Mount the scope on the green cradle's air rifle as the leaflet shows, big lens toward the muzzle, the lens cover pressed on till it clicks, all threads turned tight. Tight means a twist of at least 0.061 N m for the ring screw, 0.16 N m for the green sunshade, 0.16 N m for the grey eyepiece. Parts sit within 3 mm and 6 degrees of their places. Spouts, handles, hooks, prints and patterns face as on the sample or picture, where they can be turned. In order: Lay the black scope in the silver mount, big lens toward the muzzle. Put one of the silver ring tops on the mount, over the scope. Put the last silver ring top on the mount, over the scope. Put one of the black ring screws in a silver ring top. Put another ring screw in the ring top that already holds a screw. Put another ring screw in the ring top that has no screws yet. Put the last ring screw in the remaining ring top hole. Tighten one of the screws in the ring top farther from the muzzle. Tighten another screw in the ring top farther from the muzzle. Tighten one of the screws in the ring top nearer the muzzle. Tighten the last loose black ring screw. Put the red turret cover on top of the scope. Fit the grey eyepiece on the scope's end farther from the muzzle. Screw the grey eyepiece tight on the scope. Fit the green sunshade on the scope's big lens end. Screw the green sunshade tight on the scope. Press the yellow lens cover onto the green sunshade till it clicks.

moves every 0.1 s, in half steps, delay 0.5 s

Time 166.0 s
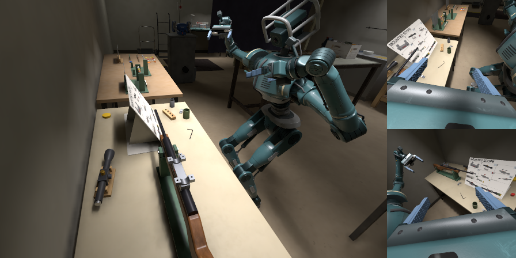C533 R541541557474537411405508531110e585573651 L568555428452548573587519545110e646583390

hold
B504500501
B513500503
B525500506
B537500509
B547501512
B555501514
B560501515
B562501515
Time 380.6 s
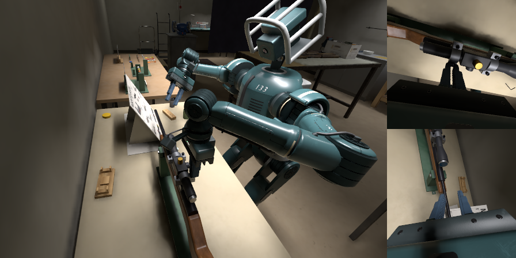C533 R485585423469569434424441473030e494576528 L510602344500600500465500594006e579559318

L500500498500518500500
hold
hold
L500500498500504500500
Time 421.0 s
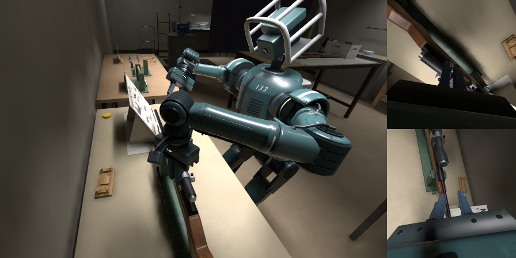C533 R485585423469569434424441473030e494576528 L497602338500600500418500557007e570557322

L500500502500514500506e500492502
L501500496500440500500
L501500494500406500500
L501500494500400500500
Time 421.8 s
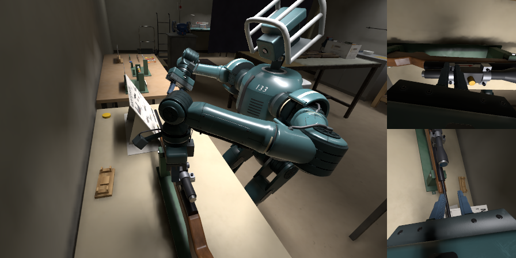C533 R485585423469569434424441473030e494576528 L496602339501600500469500595012e569557323

L497500505500594500500
L497500507500600500500e496500503
L499500506500600500500
L499500506500586500510
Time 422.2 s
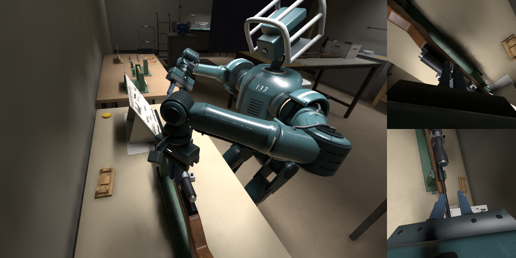C533 R485585423469569434424441473030e494576528 L497602338500600500418500558007e570557322

L500500502500516500505
L501500496500440500500
L501500494502406500500
L501500494502400500500
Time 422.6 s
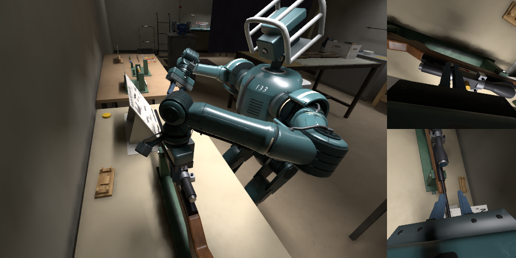C533 R485585423469569434424441473030e494576528 L496602339500600500474500597007e569558323

L503500495500400500500e506490499
L504500497498414500488
L502500500500484500500
L496500503500560500500
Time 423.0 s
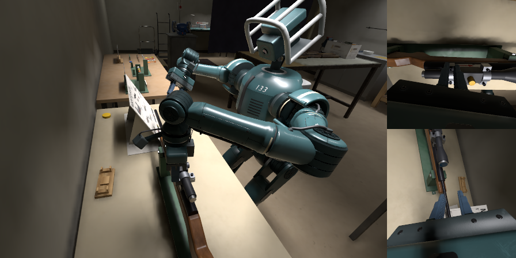C533 R485585423469569434424441473030e494576528 L496602339500600500469500595012e569558322

L497500505500594500500
L497500505500592500500
L499500504500558500500
hold
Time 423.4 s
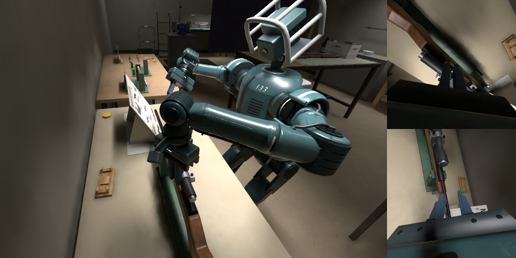C533 R485585423469569434424441473030e494576528 L497602338500600500419500558007e570557322

hold
hold
hold
hold
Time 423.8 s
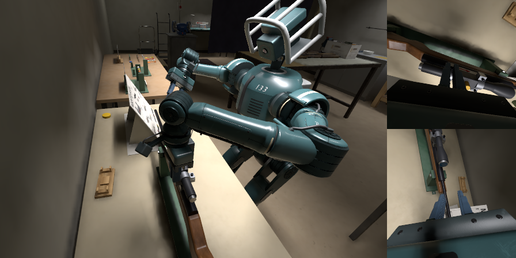C533 R485585423469569434424441473030e494576528 L496602339500600500468500595007e569558323

L500502500
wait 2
L501502504500542500500
L499502504500572500510e500500500
L500502502502516500505
L502500498500440500500
L499500496500406500500
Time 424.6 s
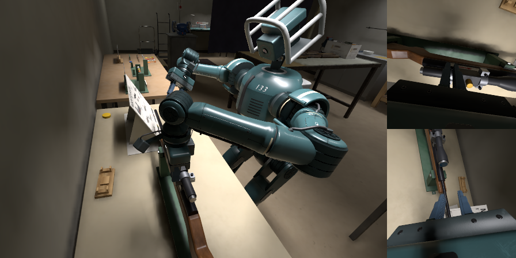C533 R485585423469569434424441473030e494576528 L496602339500600500471500596007e569558322

L501500494500400500500
L503500495500400500500
L504500497500414500488e510492498
L502500500500484500500
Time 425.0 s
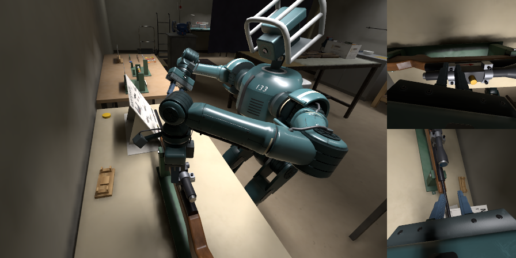C533 R485585423469569434424441473030e494576528 L496603339500600500478500598012e569558322

L499500504500560500500
L497500507500594500500
L497500509500602500500
L499500508500602498500
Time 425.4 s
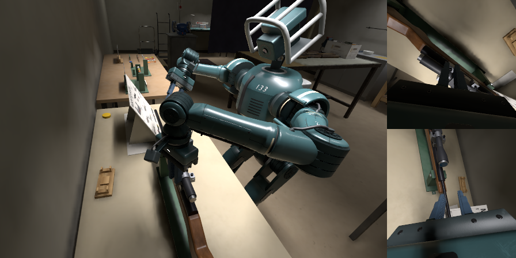C533 R485585423470569434424441473030e494576528 L497603338500600500419500559008e570557322

L501500506500588498510e496498503
L502500502502518500505
L502500498502442500500
L501500496500408500500
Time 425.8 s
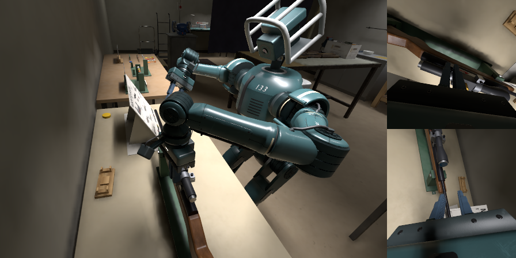C533 R485585423469569434424441473030e494576528 L496603339500600500464500593007e569558322

L501500496500402500500
L503498495500400500500
L503500495500414500488
L502502498500484500500
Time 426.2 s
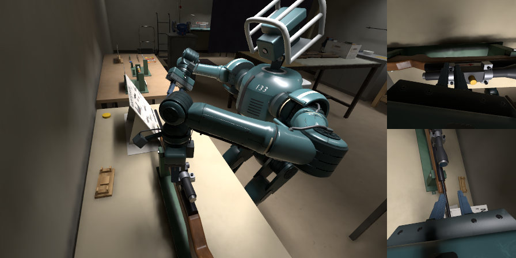C533 R485585423469569434424441473030e494576528 L496603339500600501478500597012e569558322

L499502504500560500500e494496503
L497502507500594498500
L497502509500602498500
L499502508500602500500
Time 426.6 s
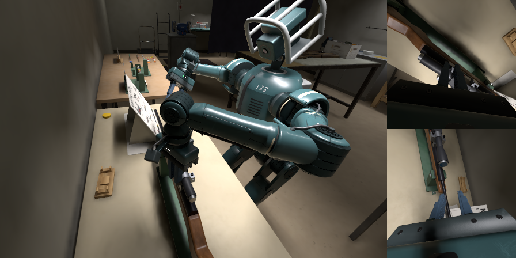C533 R485585423469569434424441473030e494576528 L497602338500600500419500559007e570557322

L501502506500588500510
L500502502502518500506
L500500498502442500500
L499500496500408500500
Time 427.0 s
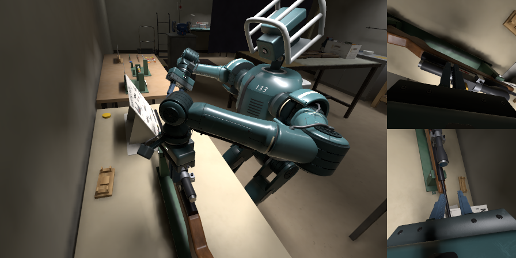C533 R485585423469569434424441473030e494576528 L496603339500600500464500593006e569557323

L501500496500402500500e506492499
L503500495500400500500
L505500495500414500488
L502500500500486500500
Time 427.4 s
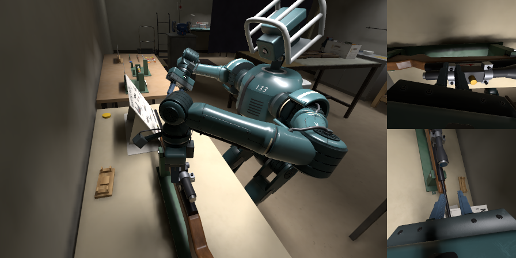C533 R485585423469569434424441473030e494576528 L496603339500600500478500597012e569558322

L499500504500560500500
L497500507500594500500
L497500509500602500500e494500503
L499500508500602500500e496498503
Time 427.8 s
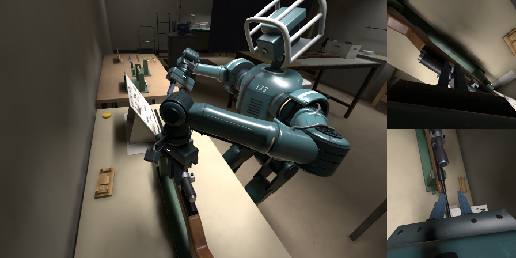C533 R485585423469569434424441473030e494576528 L497603338500600500419500559008e570557322

L501500506500586500510
L502500502500516498505
L502500498500442500500
L499500496500408500500
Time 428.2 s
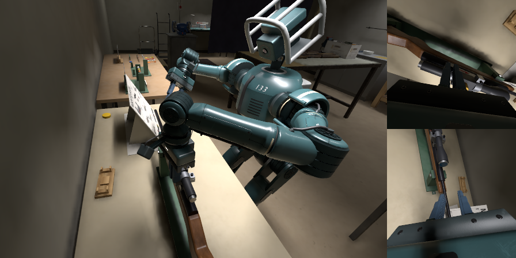C533 R485585423470569434424441473030e494576528 L496603339500600500465500594007e569558322

L501500494500402500500
L503500495500402500500
L505500495500414500488
L502500498500484500500e504494499
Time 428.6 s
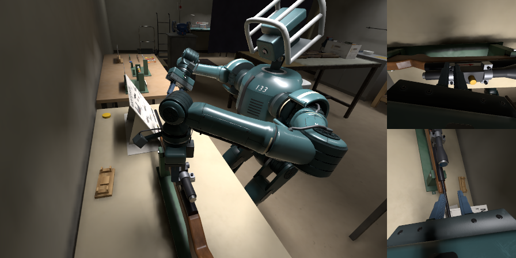C533 R485585423469569434424441473030e494576528 L496603339500600500477500597012e569558323

L499502504500560500500
L497502507500594500500
L497502507500600500500
L497502507500600500500
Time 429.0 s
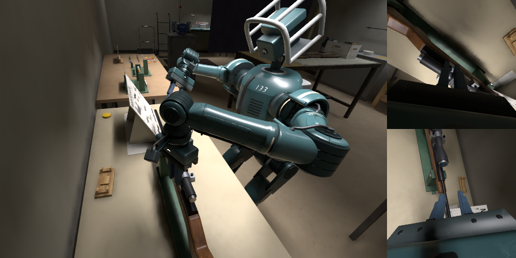C533 R485585423469569434424441473030e494576528 L497603338500600500419500559008e570557322

L499500504500586500510
L498500502502516500506
L500500498502442500500e500490502
L501500494500406500500
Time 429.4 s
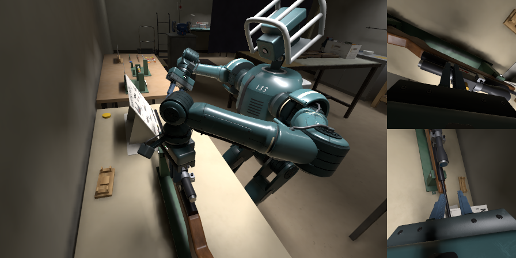C533 R485585423469569434424441473030e494576528 L496603339500600500465500594006e569558322

L503500493500400500500
L503500495500402500500
L503500495500414500487
L502500500500484500500
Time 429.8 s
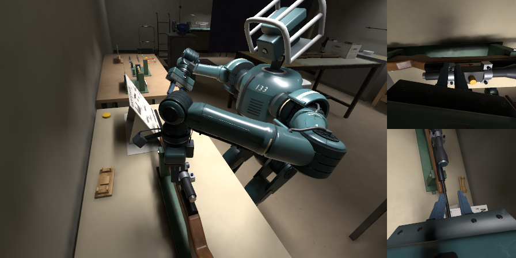C533 R485585423469569434424441473030e494576528 L496603339501600501478500598013e569558323

L499500504500560500500
L497500507500594500500
L497500507500602500500
L497500507500600500500e494498503
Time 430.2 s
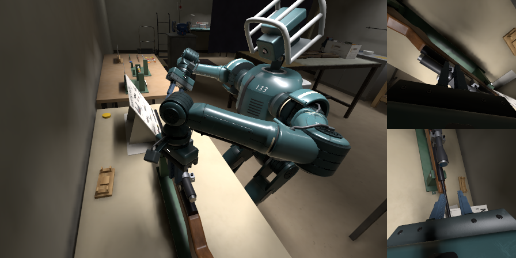C533 R485585423469569434424441473030e494576528 L497603338500600500419500559008e570557322

L499500504500584500510
L500500502500516502505
L499500496500442502500
L499500496500408500500
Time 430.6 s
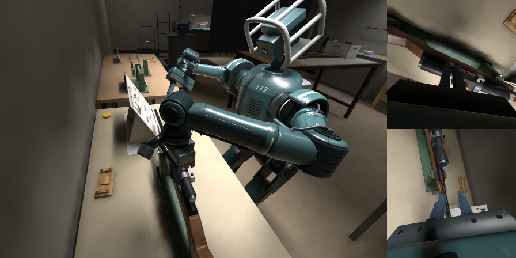C533 R485585423469569434424441473030e494576528 L496603339501600500466500594006e569558322

L501500496500400500500
L503500495500400500500
L505500495500416500488
L502500498500486500500e504494499
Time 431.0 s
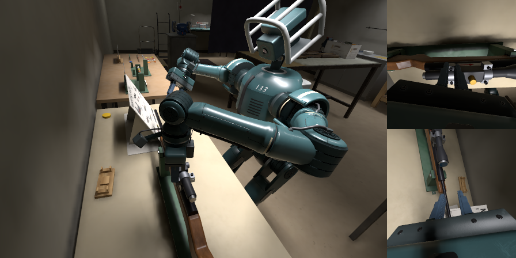C533 R485585423469569434424441473030e494576528 L496603339500600500478500598012e569558322

L497500505500560500500
L497500507500592500500
L497500507500598500500
L497500507500600500500
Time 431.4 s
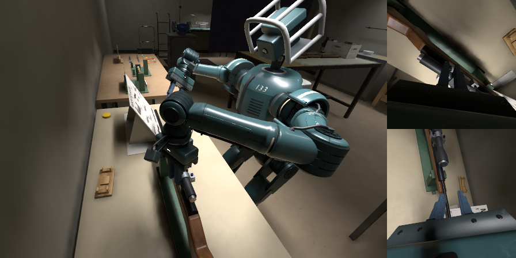C533 R485585423469569434424441473030e494576528 L497603338500600500419500559008e570557322

L497500505502586500510
L498500502502516500505
L502500498500440500500e506494499
L501502496500408502500
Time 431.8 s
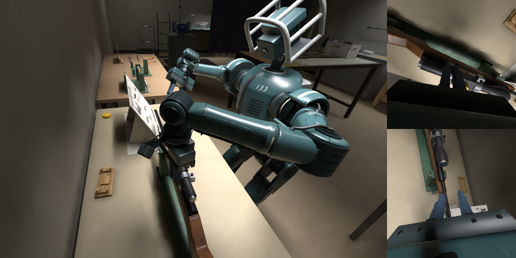C533 R485585423469569434424441473030e494576528 L496603339500600500465501594006e569558322

L503500493500402500500
L503500493500400500500
L503500495500406500500e508492499
L504500497500442500500
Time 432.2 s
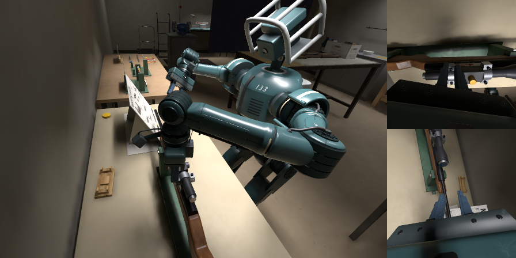C533 R485585423469569434424441473030e494576528 L496603339501600500478500597012e569558323

hold
L503500504500498500500
hold
hold
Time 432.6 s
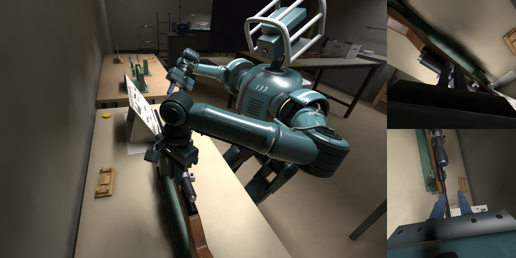C533 R485585423469569434424441473030e494576528 L497603338500600500418500557012e570557322

L499502504502544498488
L497502507500586498500
L497502507500598500500
L497502507500600500500
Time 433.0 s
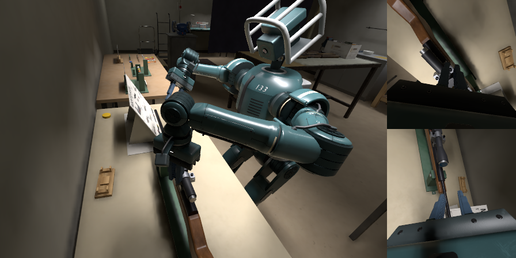C533 R485585423469569434424441473030e494576528 L497603338499600499413500549012e570557322

L497502507500600500500
L499500506500586500506e496496503
L500500502502518500500
L500500498502448500500
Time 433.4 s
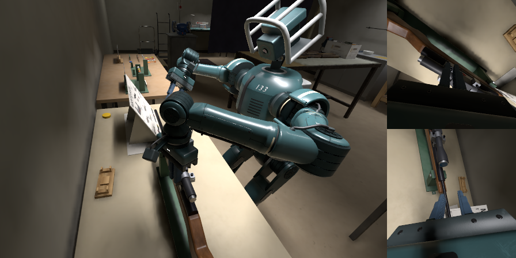C533 R485585423469569434424441473030e494576528 L497603339500600500448500585007e569558322

L501500494500414500500
L501500494500408500500
L503500495500408500500
L503500495500414500487
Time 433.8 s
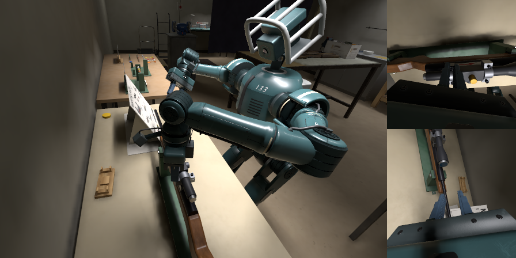C533 R485585423469569434424441473030e494576528 L496603340501600500495500600012e569558323

L502500498500448500500
L502502500500484500500
L500502502500498500500
L500502502500502500500
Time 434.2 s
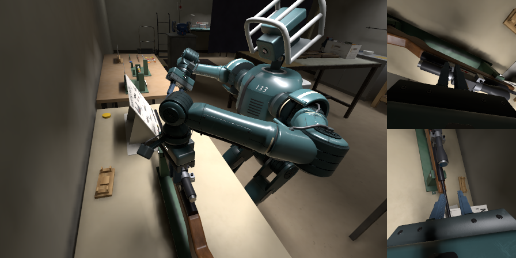C533 R485585423469569434424441473030e494576528 L497603338500600500434500575013e569557322

L500502502500512500500
L501502504500522500500
L500502502500520500500
L500502502502514500500
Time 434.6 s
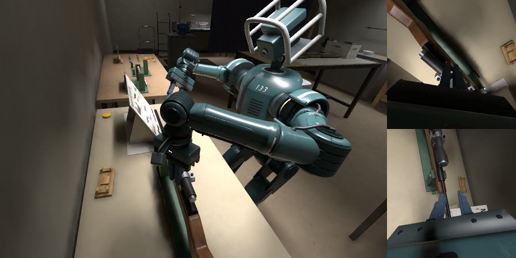C533 R485585423469569434424441473030e494576528 L497603338500600500418500557007e570557322

hold
L500502502500504500500
hold
hold
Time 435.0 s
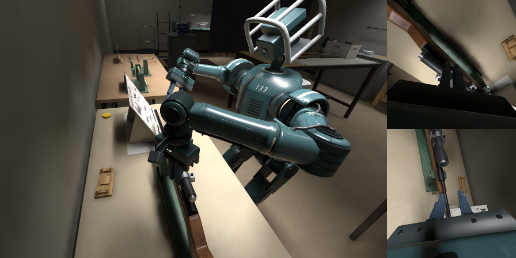C533 R485585423469569434424441473030e494576528 L497603338500600499425500566007e570557322

L500502502500504498500
L500502502500506498500
L500502502502506500500
hold
